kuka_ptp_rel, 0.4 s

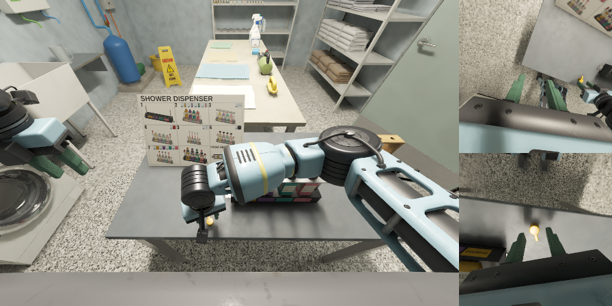R joints 105 1 -103 101 78 -80 -98, 355 68 829, 1 -1 -100, -34 94 -1, 41. L joints 136 76 -94 124 -77 100 -122, 381 358 1054, 1 -1 -100, 15 -99 1, 42. Torso joints 426. Base. Head 0 48. Camera 182 0 1334, 67 0 -74, 0 -100 0

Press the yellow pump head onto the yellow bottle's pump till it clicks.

R: PTP_REL {A1 -2.84, A2 -0.19, A3 -2.20, A4 -1.92, A5 -2.86, A6 1.91, A7 0.83}
R: GRIP(39.4)
